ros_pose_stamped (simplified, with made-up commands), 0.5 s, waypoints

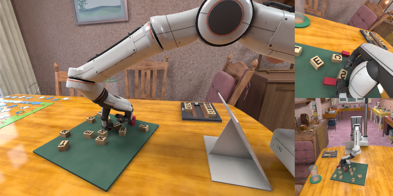R 758 -175 27, 13 -8 -99, -58 -82 -1, 20, tips 24 37 155, 24 96 156, 9 62 105, -14 57 94, -30 56 84. Base. Camera 471 361 376, 23 -91 -35, -97 -23 -4
pose: {position: {x: 0.7576, y: -0.1755, z: 0.0265}, orientation: {x: 0.950, y: -0.302, z: 0.075, w: 0.021}}
gripper: {position: 0.0201}
thumb: {thumb_x: 0.0241, thumb_y: 0.0374, thumb_z: 0.1546}
index: {index_x: 0.0239, index_y: 0.0957, index_z: 0.1562}
middle: {middle_x: 0.0086, middle_y: 0.0619, middle_z: 0.1053}
ring: {ring_x: -0.0139, ring_y: 0.0571, ring_z: 0.0940}
little: {little_x: -0.0305, little_y: 0.0559, little_z: 0.0843}
base: {forward: 0.0000, left: 0.0000, turn_left: 0.000}

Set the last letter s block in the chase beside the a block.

pose: {position: {x: 0.7577, y: -0.1755, z: 0.0266}, orientation: {x: 0.949, y: -0.307, z: 0.076, w: 0.020}}
gripper: {position: 0.0004}
thumb: {thumb_x: 0.0241, thumb_y: 0.0466, thumb_z: 0.1519}
index: {index_x: 0.0252, index_y: 0.0845, index_z: 0.1537}
middle: {middle_x: 0.0086, middle_y: 0.0617, middle_z: 0.1012}
ring: {ring_x: -0.0139, ring_y: 0.0571, ring_z: 0.0900}
little: {little_x: -0.0295, little_y: 0.0559, little_z: 0.0813}
base: {forward: 0.0008, left: 0.0001, turn_left: 0.000}
